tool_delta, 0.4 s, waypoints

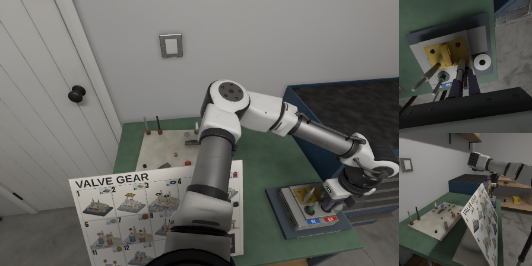R 395 564 261, 0 100 0, 99 0 14, 12. Base. Camera 657, 0 70 71, 100 0 0

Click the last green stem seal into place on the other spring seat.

R500500494500500500510 B500500500
